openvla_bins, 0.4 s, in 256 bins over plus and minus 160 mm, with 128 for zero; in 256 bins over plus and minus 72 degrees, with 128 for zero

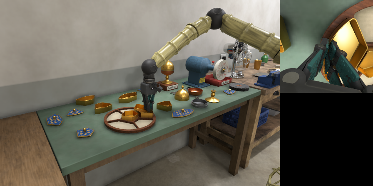R 47 80 1098, -2 94 34, -82 18 -55, 5. Base. Camera 499, -1 -94 -34

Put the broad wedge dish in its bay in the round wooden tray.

128 133 130 128 128 128 1 128 128 128
